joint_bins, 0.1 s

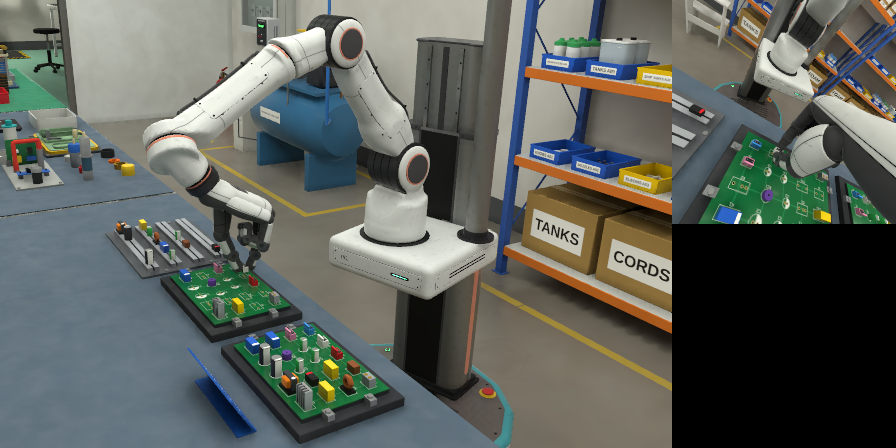R joints 9 30 89 -34 122 150, 504 -56 56, -3 0 -100, -92 38 2, 0, tips 22 53 177, 23 80 178, 10 64 89, -14 61 79, -31 59 72. Torso joints 360. Base. Camera 1356 882 605, -72 -60 -35, -64 76 3

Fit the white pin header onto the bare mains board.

128 129 128 128 128 129 0 128 128 128 128 128 128 128 128 128 128 128 128 128 128 128 128 128 128 128
